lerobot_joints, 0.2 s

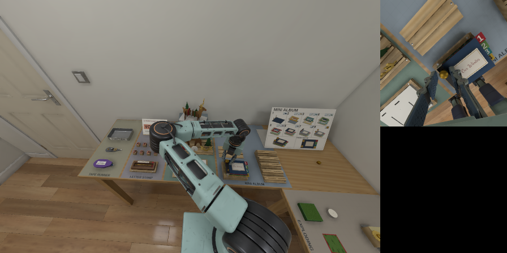R joints -49 86 -79 124 93 79 133, 416 -72 88, 0 0 -100, -47 -89 0, 33. Torso joints 445. Base. Camera 1 139 784, 71 3 -71, 5 -100 0
{"j1.pos": -49.2, "j2.pos": 86.4, "j3.pos": -79.4, "j4.pos": 123.7, "j5.pos": 93.1, "j6.pos": 79.1, "j7.pos": 133.2, "grip.pos": 24, "t1.pos": 445.2, "forward.pos": 0.0, "left.pos": 0.0, "turn_left.pos": 0.0}

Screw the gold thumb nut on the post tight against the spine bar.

{"j1.pos": -48.7, "j2.pos": 85.7, "j3.pos": -80.8, "j4.pos": 123.8, "j5.pos": 91.7, "j6.pos": 79.9, "j7.pos": 132.8, "grip.pos": 36, "t1.pos": 446.9, "forward.pos": 0.0, "left.pos": 0.0, "turn_left.pos": 0.0}
